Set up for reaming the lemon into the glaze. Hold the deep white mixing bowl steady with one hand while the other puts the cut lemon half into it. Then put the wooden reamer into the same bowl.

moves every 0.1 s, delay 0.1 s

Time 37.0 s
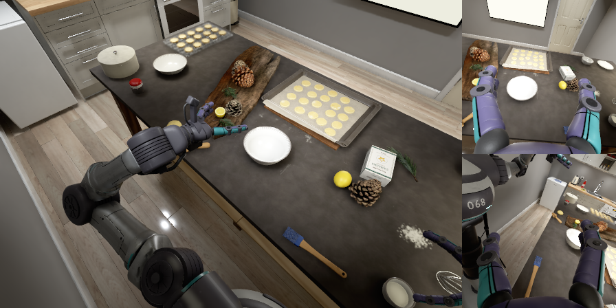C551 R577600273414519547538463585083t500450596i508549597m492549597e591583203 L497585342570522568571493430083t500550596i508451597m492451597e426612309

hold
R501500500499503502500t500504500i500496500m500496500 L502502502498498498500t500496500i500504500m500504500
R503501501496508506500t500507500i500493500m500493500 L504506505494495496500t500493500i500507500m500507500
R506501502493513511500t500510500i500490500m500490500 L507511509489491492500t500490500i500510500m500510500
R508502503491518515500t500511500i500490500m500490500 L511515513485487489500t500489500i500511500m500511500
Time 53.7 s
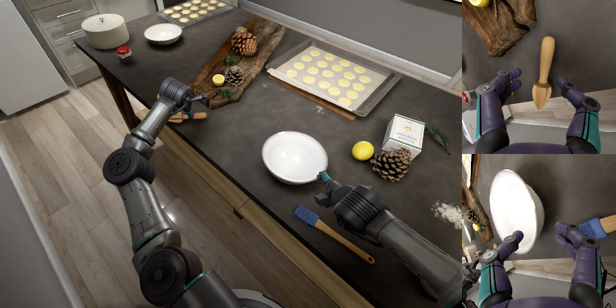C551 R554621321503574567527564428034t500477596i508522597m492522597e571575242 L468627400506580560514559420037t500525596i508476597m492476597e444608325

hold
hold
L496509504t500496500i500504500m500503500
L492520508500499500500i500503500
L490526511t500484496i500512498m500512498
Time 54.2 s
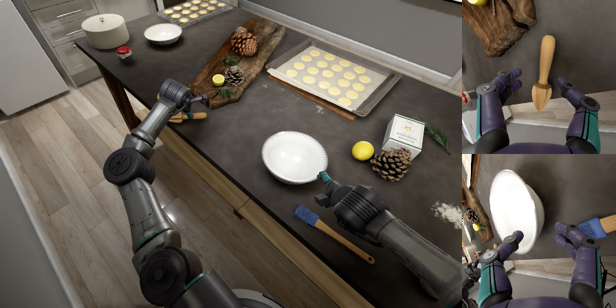C551 R554621321503574567527564428034t500477596i508522597m492522597e571575242 L466632402506580560515559421033t500522596i508478597m492478597e444609325

L491527513500499500500t500498500i500502500m500502500
L495523512t500493498i500506499m500505499
L499517510t500505501i500497501m500498501
L500513509
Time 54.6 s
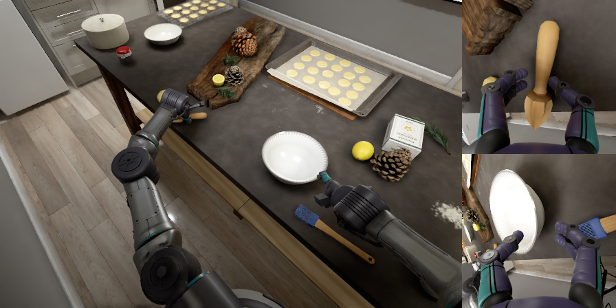C551 R554621321503574567527564428034t500477596i508522597m492522597e571575241 L464641407505580560516559421020t500515595i508484596m492483596e448610327

L501510507
L501506504
Lm500499500
hold
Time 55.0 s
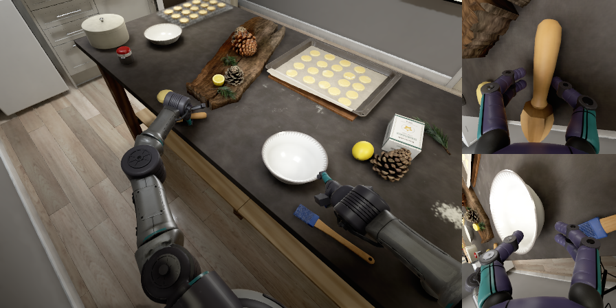C551 R554621321503574567527564428034t500477596i508522597m492522597e571575242 L464644409505580560516559421026t500518595i508481597m492481597e451611329

Lt500502501
Lt500500501i500502500m500502500
Lt500497501i500506500m500505500
Lt500496501m500505500
Lt500495500i500506500m500505500
Lt500494500i500506500m500505500
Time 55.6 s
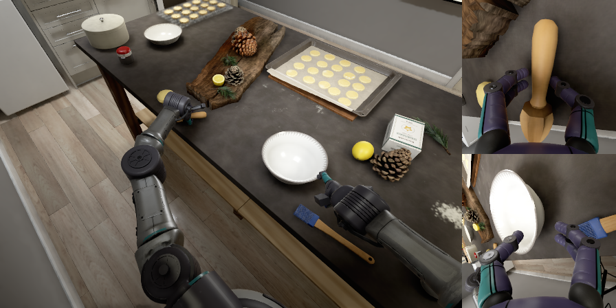C551 R554621321503574567527564428034t500477596i508522597m492522597e571575241 L464644409505580560516559421019t500516596i508485597m492485597e451611328

Lt500496500i500506500m500505500
Lt500499500i500501500m500505500
Lt500494498i500505498m500503499
Lt500486494i500511496m500508497
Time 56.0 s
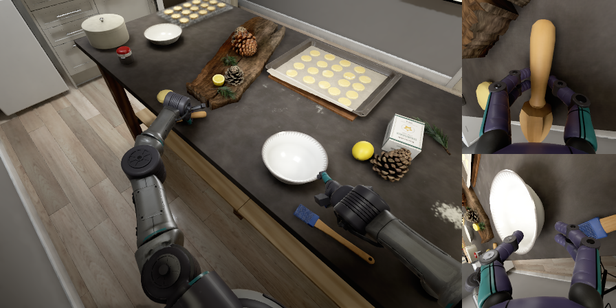C551 R554621321503574567527564428034t500477596i508522597m492522597e571575242 L464644409505580560516559421016t500514597i508487598m492488597e451611328

Lt500480490i500516493m500513494
Lt500479489i500517493m500514494
Li500517492m500515493
hold
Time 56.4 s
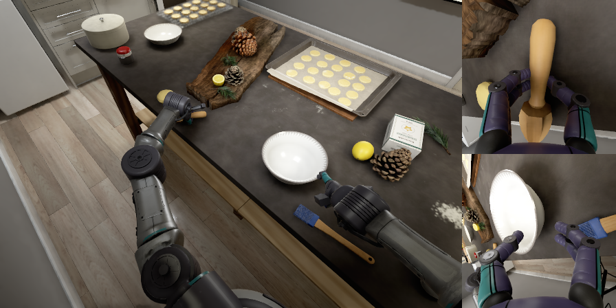C551 R554621321503574567527564428034t500477596i508522597m492522597e571575241 L464644409505580560516559421013t500512596i508487597m492489597e451611328

hold
Li500517493
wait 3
L500498500
L502490499
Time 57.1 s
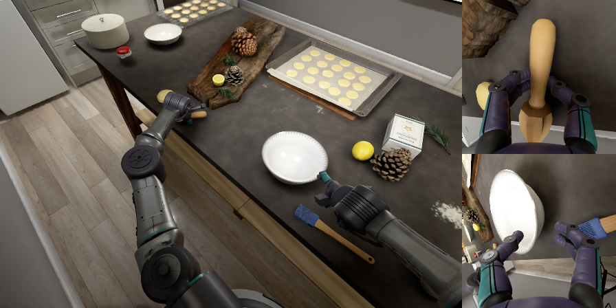C551 R554621321503574567527564428034t500477596i508522597m492522597e571575241 L464644409505580560516559421012t500512596i508488597m492489597e451611328

L507482496
L518481491500498500500
L529483486500497500500
L537489483500495500500
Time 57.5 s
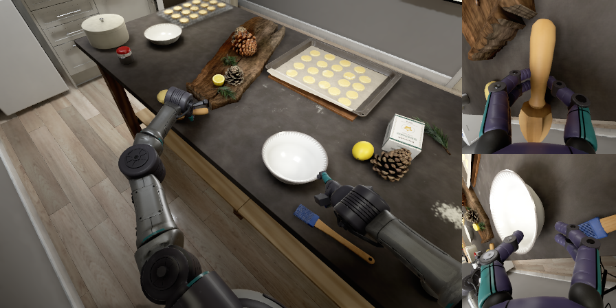C551 R554621321503574567527564428034t500477596i508522597m492522597e571575242 L470638406505580560517559421012t500512596i508488597m492489597e450609328

L541496482500493500500
L544499482500492500500
L545500482500491500500
L545500482499491500500
